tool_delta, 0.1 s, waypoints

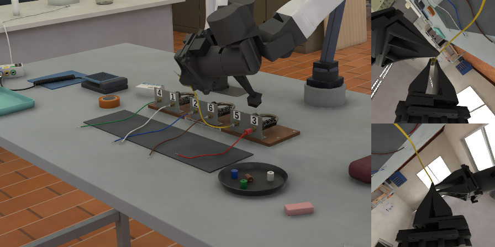R 7 346 1208, -69 16 -71, 60 -42 -68, 0. L -12 327 1196, -72 19 66, -46 59 -67, 11. Camera 1293, -1 33 94, 100 4 0

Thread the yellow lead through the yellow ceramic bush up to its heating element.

R501500500501501501500 L500501500499501499496
